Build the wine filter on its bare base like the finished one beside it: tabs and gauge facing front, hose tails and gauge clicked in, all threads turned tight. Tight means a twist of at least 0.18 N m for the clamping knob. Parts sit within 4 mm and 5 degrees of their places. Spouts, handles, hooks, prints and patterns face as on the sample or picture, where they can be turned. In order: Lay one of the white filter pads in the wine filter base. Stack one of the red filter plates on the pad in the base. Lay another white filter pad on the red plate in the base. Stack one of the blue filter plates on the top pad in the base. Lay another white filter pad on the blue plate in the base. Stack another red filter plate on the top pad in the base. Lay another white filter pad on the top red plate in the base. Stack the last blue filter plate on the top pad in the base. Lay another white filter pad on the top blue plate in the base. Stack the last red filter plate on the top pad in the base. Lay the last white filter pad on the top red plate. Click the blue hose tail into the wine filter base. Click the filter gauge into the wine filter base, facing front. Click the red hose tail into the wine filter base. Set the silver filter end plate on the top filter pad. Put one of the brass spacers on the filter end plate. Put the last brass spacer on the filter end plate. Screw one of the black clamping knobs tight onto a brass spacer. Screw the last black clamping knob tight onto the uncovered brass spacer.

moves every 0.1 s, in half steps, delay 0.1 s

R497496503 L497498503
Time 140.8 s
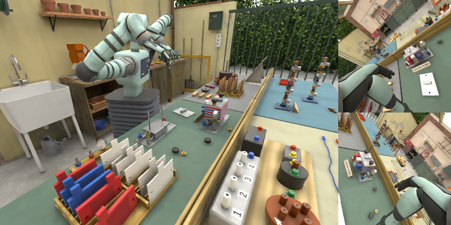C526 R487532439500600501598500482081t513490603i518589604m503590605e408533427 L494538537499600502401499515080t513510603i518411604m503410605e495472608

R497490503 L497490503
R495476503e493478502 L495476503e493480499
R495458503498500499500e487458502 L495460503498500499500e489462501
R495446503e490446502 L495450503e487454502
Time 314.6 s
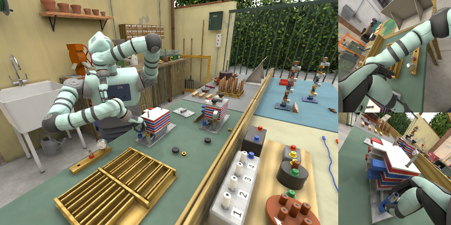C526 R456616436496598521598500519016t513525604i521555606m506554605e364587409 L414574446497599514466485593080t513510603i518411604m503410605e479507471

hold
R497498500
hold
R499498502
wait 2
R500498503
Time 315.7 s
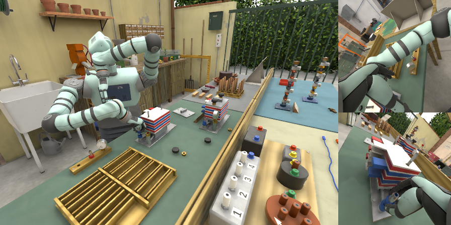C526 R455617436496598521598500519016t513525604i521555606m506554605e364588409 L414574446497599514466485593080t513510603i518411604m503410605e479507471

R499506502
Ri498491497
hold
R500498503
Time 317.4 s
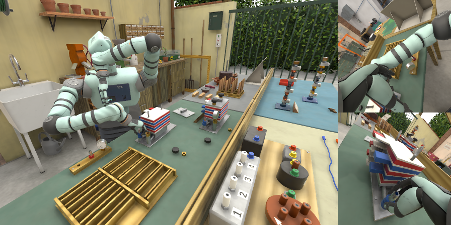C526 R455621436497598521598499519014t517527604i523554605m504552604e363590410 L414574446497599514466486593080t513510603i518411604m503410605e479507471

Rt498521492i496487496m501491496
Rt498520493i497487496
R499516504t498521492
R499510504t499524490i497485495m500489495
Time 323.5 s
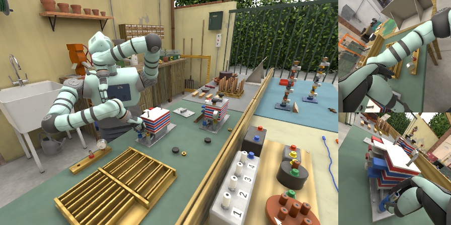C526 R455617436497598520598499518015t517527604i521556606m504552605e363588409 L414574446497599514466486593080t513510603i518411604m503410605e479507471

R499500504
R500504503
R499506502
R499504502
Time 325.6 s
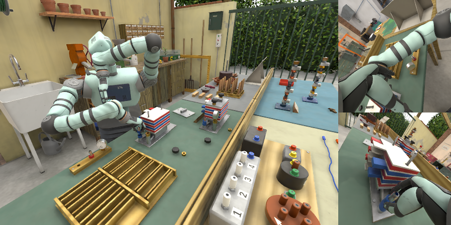C526 R455617435499597522598497518015t517527604i521556606m504552605e362589410 L414574446497599514466485593080t513510603i518411604m503410605e479507471

R500504503t499521492m501490495
R499502502
hold
hold
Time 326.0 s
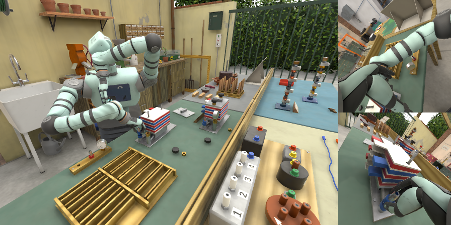C526 R455618436499598522598497518015t517527604i521556606m505552605e362590410 L414574446497599514466486593080t513510603i518411604m503410605e479507471

R500498503
R500494503t498520492
R500490503
R500488503
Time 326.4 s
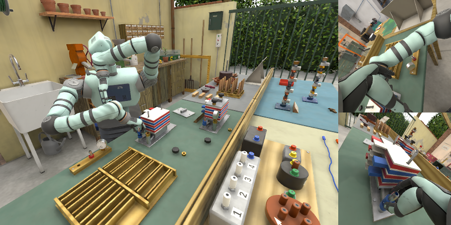C526 R455618436499598522598497518015t517527604i521556606m505553605e362590410 L414574446497599514466485593080t513510603i518411604m503410605e479507471

hold
R499494502
hold
hold
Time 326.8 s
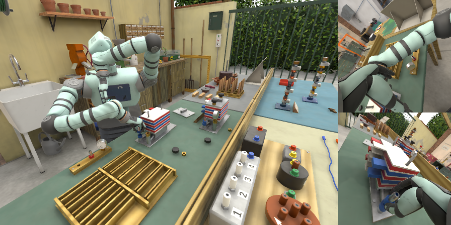C526 R455616436499598522598497518015t515527604i521556606m505553605e362589409 L414574446497599514466486593080t513510603i518411604m503410605e479507471

R502498504497500500500t502520493i498487496
R506500505493500502500
R505502504
R502502504
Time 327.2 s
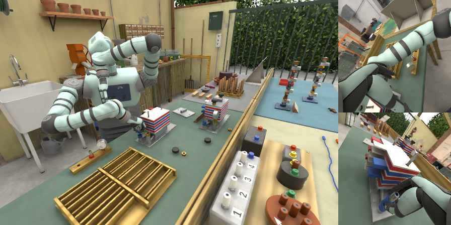C526 R455617436498598519598499518015t515526604i521556606m505553605e363588409 L414574446497599514466485593080t513510603i518411604m503410605e479507471

R500504503t502519493i498488496
R499506502t502518493m500490495
Ri498489497
Rt502518494
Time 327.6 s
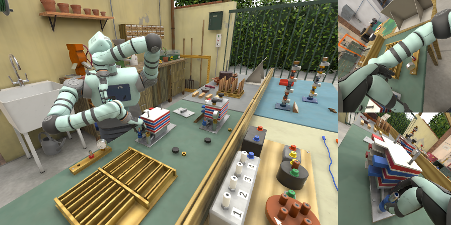C526 R455619436498598519598499518015t515526604i522555606m505553605e363589410 L414574446497599514466485593080t513510603i518411604m503410605e479507471

Rt502520492i497488496
Rm499489495
hold
R500500503t502521492i497487496
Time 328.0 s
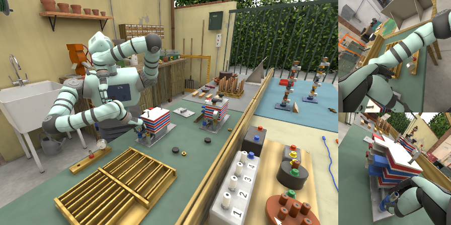C526 R455619436498598519598499518015t516526604i521556606m505553605e363589410 L414574446497599514466485593080t513510603i518411604m503410605e479507471

R500504503t502523490i497485495m500488494
R499504502t502524490
R499502502
R500500503t502523490
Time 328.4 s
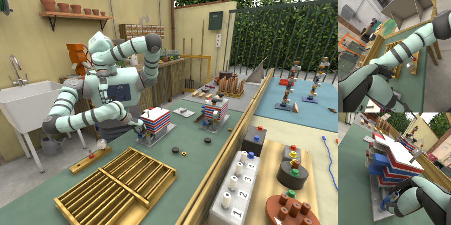C526 R455620436498598519598499518015t516527604i520556606m504552605e363590410 L414574446497599514466485593080t513510603i518411604m503410605e479507471

hold
R500498503
Rt501522491m501489495
Rt501517494i499489497m501492496
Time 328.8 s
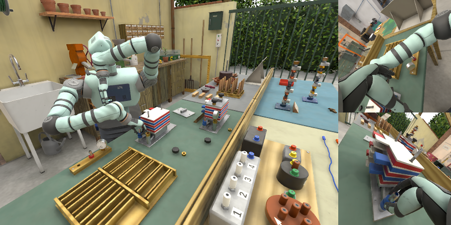C526 R455620436498598519598499518015t517527604i520556606m504552605e363590410 L414574446497599514466485593080t513510603i518411604m503410605e479507471

Rt500506498i500496499m500497499
Rt500499500i500501500m499500500
Rt500499500i499502500m499501500
Rt500499500i499502500m500503500
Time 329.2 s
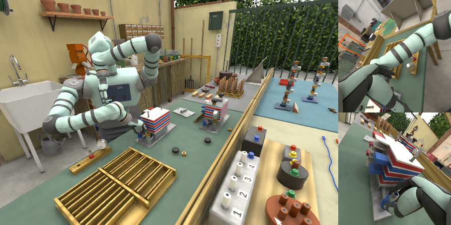C526 R455620436498598519598499518018t516525604i521557606m504553605e363590410 L414574446497599514466485593080t513510603i518411604m503410605e479507471

R500496503t500499500i499502500m500503500
Rt500495500i500505500m500507500
Rt498492500m501507500
Rt497494500i500503499m501505500
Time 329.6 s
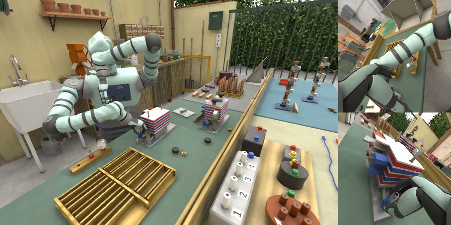C526 R456620436498598519598499518025t516522604i520561606m504558605e363590410 L414574446497599514466485593080t513510603i518411604m503410605e479507471

Ri500500499
hold
R499496502
Rt499500500
R500492503
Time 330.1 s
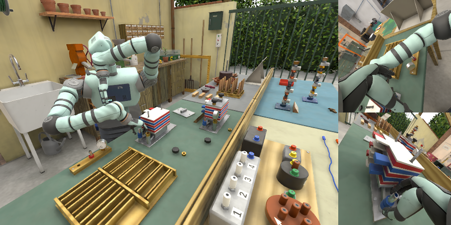C526 R456620436498598519598499518032t513517604i520562605m505561605e363590410 L414574446497599514466485593080t513510603i518411604m503410605e479507471

R500490503
R500488503
R499488502
R499490502
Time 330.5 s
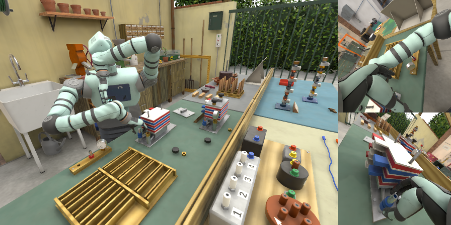C526 R456618436498598519598499518032t513517604i520562605m505561605e363589410 L414574446497599514466485593080t513510603i518411604m503410605e479507471

hold
hold
hold
Rt500505500i500496500m501496500
hold
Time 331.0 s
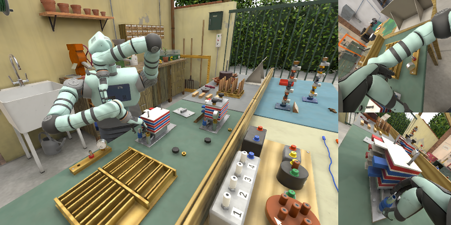C526 R455618436498598519598499518031t513518604i520561605m505561605e363589410 L414574446497599514466485593080t513510603i518411604m503410605e479507471

Ri500496500m500496500
Rt500504500i500496500m500495500
Rt500504500i500496500
Ri500496500m500496500
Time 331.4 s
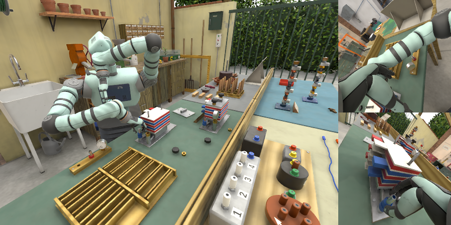C526 R455618436498598519598499518019t513523604i520556605m505555605e363589410 L414574446497599514466485593080t513510603i518411604m503410605e479507471

Rt500504500i500495500m500495500
Ri500495500
Rt500504500i500495500m500501500
Rt500504500i500495500m500501500
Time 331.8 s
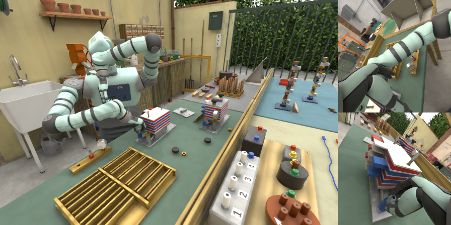C526 R456617436498598519598499518013t513527604i520551605m505552606e363589410 L414574446497599514466485593080t513510603i518411604m503410605e479507471

Rt500504500i499500500
Rt500502499i499498499m500498499
Rt501506498i499496498m500495498
Rt501509496i499492497m500493497
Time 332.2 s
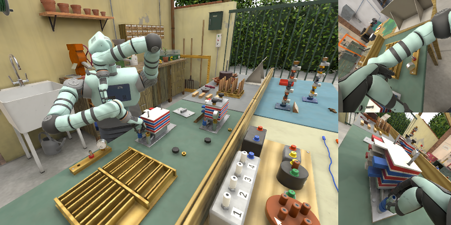C526 R455617436498598519598499518011t513528604i520551606m505553605e363589410 L414574446497599514466485593080t513510603i518411604m503410605e479507471

Rt501508497i499494498m500494498
hold
Rt501507498
hold
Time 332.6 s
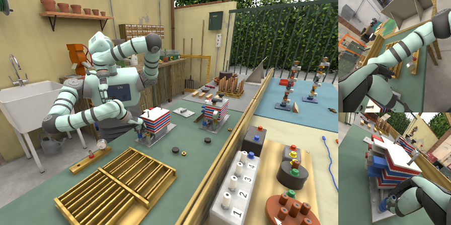C526 R456618436498598519598499518010t513529604i520550605m506552605e363589410 L414574446497599514466485593080t513510603i518411604m503410605e479507471

Rt501509498m499494498
R499498502t502511497i499494498m499493498
R499500502t502512496i499493498m499493497
R499506502t501510496i499494498
R499512502t501511496i499493498
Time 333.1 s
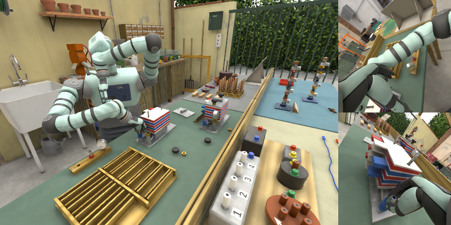C526 R456618436498598519598499518009t513529604i520550605m505552605e363589410 L414574446497599514466486593080t513510603i518411604m503410605e479507471

R499516502
R499520502
R499522502
R499522502
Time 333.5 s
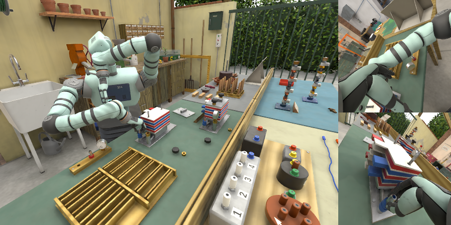C526 R456618436499598519598498518009t513530604i520549605m505552605e363589410 L414574446497599514466486593080t513510603i518411604m503410605e479507471

hold
hold
R497512503
R497504503
R497498503
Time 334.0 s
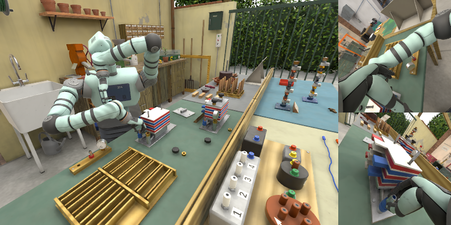C526 R456618436499598519598498518009t513529604i520549605m505552605e363590410 L414574446497599514466485593080t513510603i518411604m503410605e479507471

R497494503
R497492503
Rt501509498i498494498m500494498
Rt501510497m500493497
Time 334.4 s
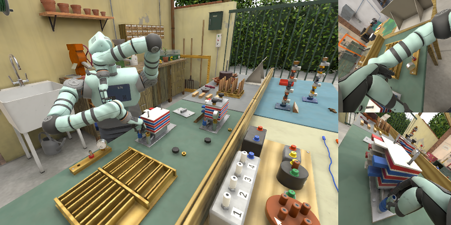C526 R456618436498598519598499518009t513530604i521550605m505552605e363589410 L414574445497599514466485593080t513510603i518411604m503410605e479507471

Ri498493498
Rt501508497i499495498m500495497
Rt500503499i500498499m500498499 L500494500502500504500
Rt500499500i500501500m500501500 L501490498504500511500
Rt500498500i500501500m500501500 L505480497509502521500
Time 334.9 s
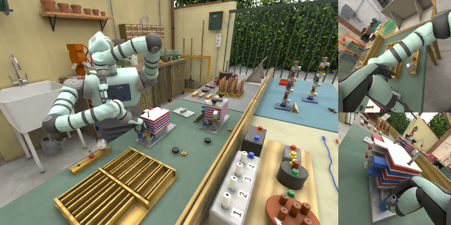C526 R455618436498598519598499518009t512530604i520551605m504553605e363589410 L414573445496599515467485593080t513510603i518411604m503410605e480507471

Rt500498500i500501500m500502500 L510470498514502527500
Rt500497500i500502500m500503500 L516462500515500531500
R502498501t500494500i500506500m500506500 L520454507517498533500
Rt500488501i500511500m500510500 L531442513517496533500
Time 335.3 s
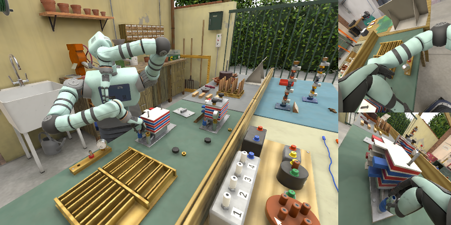C526 R455617436498598519598499518015t512527604i520553606m504555606e363589410 L416566445474593525472468591080t513510603i518411604m503410605e496514472

Rt500489501i500511500m501509500 L541436519517494530500
L558434528516492527500
Rt501496500 L571434534516488524500
L584442534514484517500
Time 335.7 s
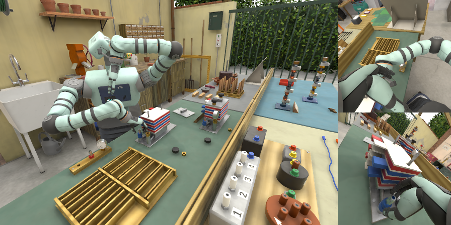C526 R456617436498598519598499518036t512516605i520564606m505565606e363589410 L426552450452581534477451584080t513510603i518411604m503410605e513519483

L592454533512482510500
Rt500499500 L595468533509482505500
L599478531506484500500
L603490530504484495500
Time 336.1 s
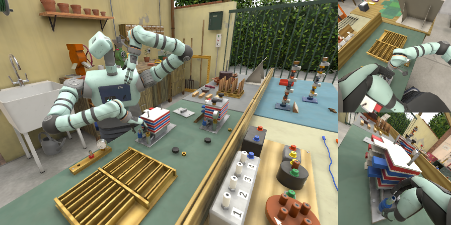C526 R456617436498598519598499518038t513515605i520565606m505565606e363589410 L444544456442574533471443577080t513510603i518411604m503410605e523523497

L603498527502482491500
L603506524499482489500
L603512521498482487500
L604518517496484486500
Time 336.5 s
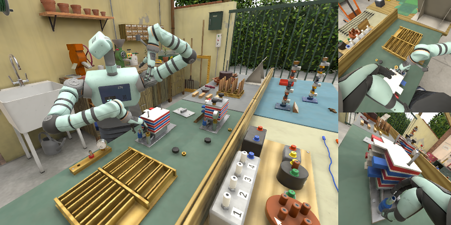C526 R456617436498598519598499518038t513514605i520565606m505565606e363589410 L468543461441576526459444572080t513510603i518411604m503410605e530530515

L603522514494484485500
L600526511493484484500
L599530507491484482500
L598532502491484482500
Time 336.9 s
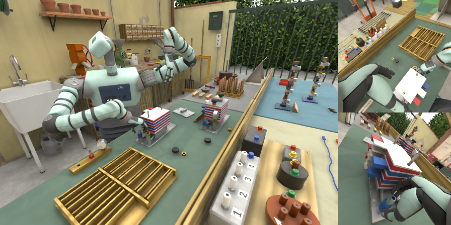C526 R456617436498598519598499518038t513514605i520565606m505565606e363589410 L491548464445582515446452569080t513510603i518411604m503410605e533538531

L598534496493486481500
L596536489493486481500
L594540482494486479500e500516516
L591540472495488478500
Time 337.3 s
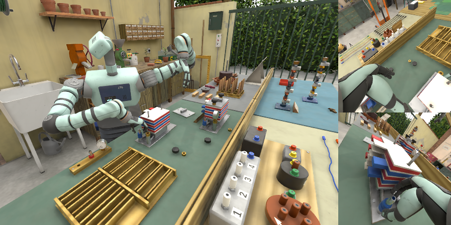C526 R456617436498598519598499518038t513514605i520565606m505565606e363589410 L516558462455589503432464564080t513510603i518411604m503410605e531544542

L586540463497490476500
L579540449501494474500
L570538439506498471500
L550530438510504469500
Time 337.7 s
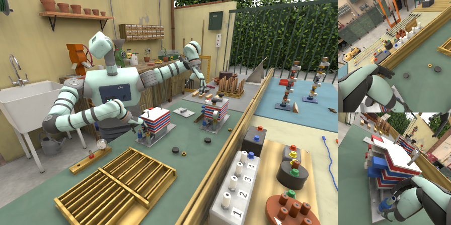C526 R456617436498598519598499518038t513514605i520565606m505565606e363589410 L535567452471596500424477560080t513510603i518411604m503410605e533543536

L528522442512510471500
L509512461512510476500
L498504480507508485500
L495498493504504493500
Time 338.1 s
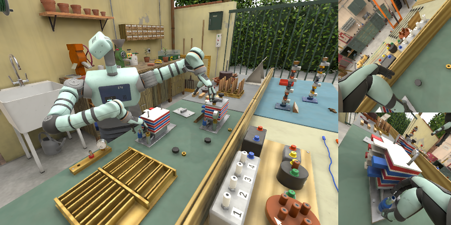C526 R456618436498598519598499518038t513514605i520565606m505565606e363589409 L542572442488599510424485563080t513510603i518411604m503410605e534541526

L496496499
hold
hold
hold
hold
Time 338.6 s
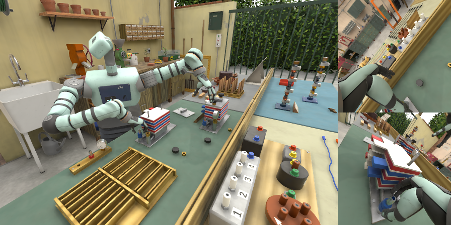C526 R456617436498598519598499518038t513514605i520565606m505565606e363589410 L541572442490599511424485564080t513510603i518411604m503410605e534541525

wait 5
L496494502
hold
L496494502
hold
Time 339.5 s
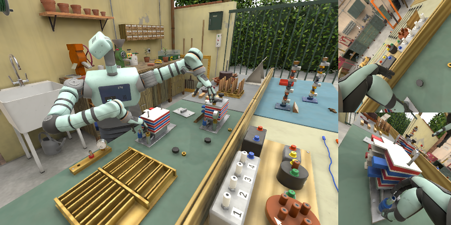C526 R456617436498598519598499518038t513514605i520565606m505565606e363589410 L541572442490599511424485564080t513510603i518411604m503410605e534541525

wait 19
R497500500
hold
hold
R497496503
R497492503
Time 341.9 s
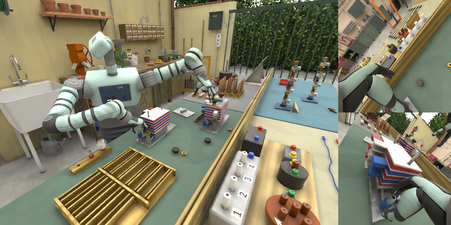C526 R456618436498598519598499518038t513514605i520565606m505565606e363589410 L541572442490599511424485564080t513510603i518411604m503410605e534541525

R499488502
R499480502
R499470502
R496460502
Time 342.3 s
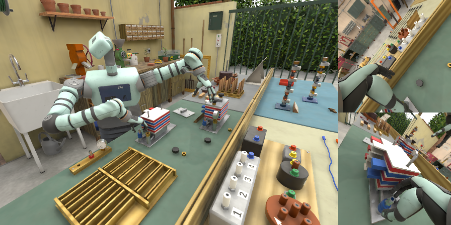C526 R456616436498598519598499518038t513514605i520565606m505565606e364588409 L541572442490599511424485564080t513510603i518411604m503410605e534541525

R494454500498496499500
R487462494497478497500
R476476488497458495500
R462488476495444493500
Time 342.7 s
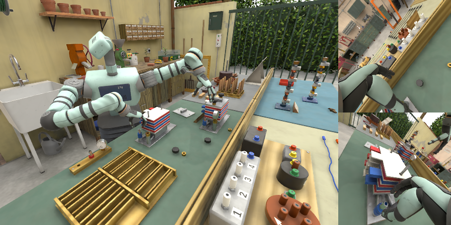C526 R455608435497598518597498526038t513514605i520565606m505565606e364583408 L541572442490599511424485564080t513510603i518411604m503410605e534541525

R451496469494438492500
R442500467494436492500
R436500464492434494500
R431500460492434494500
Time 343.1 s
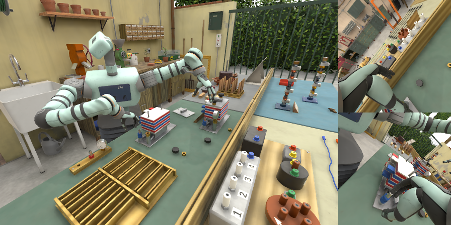C526 R443607428497599511571495570038t513514605i520565606m505565606e358578407 L541572442490599511424485564080t513510603i518411604m503410605e534541525

R427498457494434495500
R422496455494436495500
R417494453493436496500
R415490452493436496500
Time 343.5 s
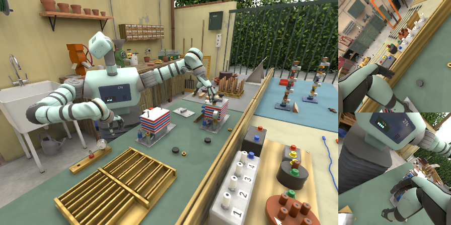C526 R429607419498600506534495594038t513514605i520565606m505565606e354572406 L541572442490599511424485564080t513510603i518411604m503410605e534541525

R422490455494438498500
R446502470494454500500
R472510487496470502500
R487508497
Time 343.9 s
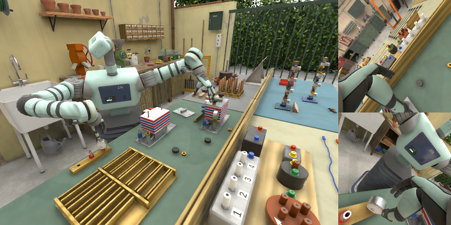C526 R414606410500600501492499600038t513514605i520565606m505565606e349562406 L541572442490599511424486564080t513510603i518411604m503410605e534541525

R494502500499496502500
hold
hold
hold
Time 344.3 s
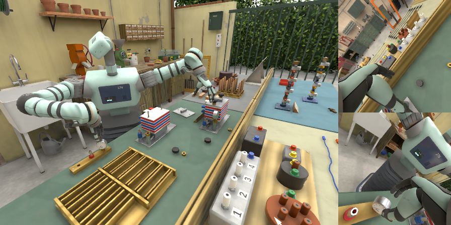C526 R413607409499600501486499599038t513514605i520565606m505565606e350561406 L541572442490599511424485564080t513510603i518411604m503410605e534541525

hold
R499510502498498499500
R499524504498496499500
R498534506500496500500
R497540503500496500500
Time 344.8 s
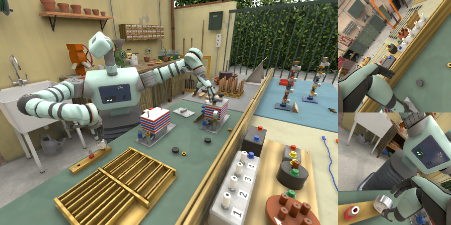C526 R413610409500600500484500599038t513514605i520565606m505565606e350562406 L541572442490599511424485564080t513510603i518411604m503410605e534541525

R497536503
R497526503
R497512503500500500500
hold
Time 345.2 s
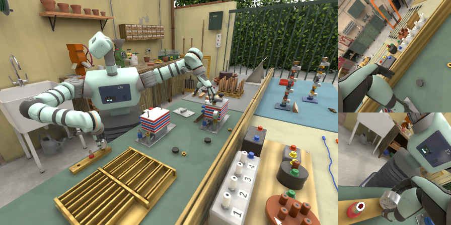C526 R413618410500600500482500598038t513514605i520565606m505565606e351567406 L541572442490599511424485564080t513510603i518411604m503410605e534541525

R497498500
hold
Rt500503500i500496500m500497500
Rt500509500i500491500m500491500
Rt500512500i500487500m500487500
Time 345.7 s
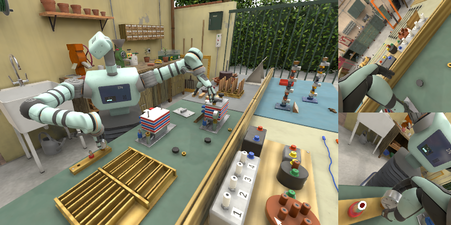C526 R413619410499600500482500598035t513515605i520563606m505564606e351567406 L541572442490599511424485564080t513510603i518411604m503410605e534541525

Rt500510498i499494499m500495499
Rt500501500i500497500m500498500
Rt500507498i499494498m500495498
Rt502521492i498486495m499487495
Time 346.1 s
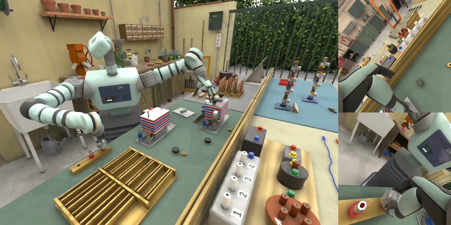C526 R413619410499600500482500598019t513523604i520555606m506555605e351567406 L541572442490599511424485564080t513510603i518411604m503410605e534541525

Rt504535483i497480492m499481491
Rt505537480i497480492m499482491
Ri497480492
Rm497482491
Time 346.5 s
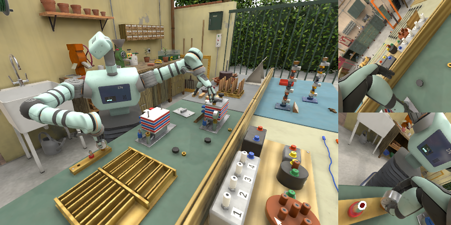C526 R413619410499600500482500598015t512525604i520553605m508553605e351567406 L541572442490599511424485564080t513510603i518411604m503410605e534541525

Rt505533483i497482493m496483492
Rt504529487i498484494m497485493
Rt504524490i499485495m501487495
Rt503521492i498487495m501489495
